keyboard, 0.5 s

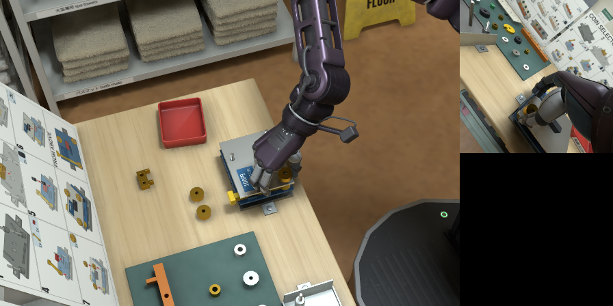R 51 1012 667, -1 100 -1, -82 -1 -57, 48, tips 17 5 105, 20 65 106, 5 65 105, -8 34 55, -18 33 50. Base. Camera 1923, -2 81 58, 100 3 0

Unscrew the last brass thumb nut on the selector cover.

> d9 r2 w15 x9 thumb 0 5 -1
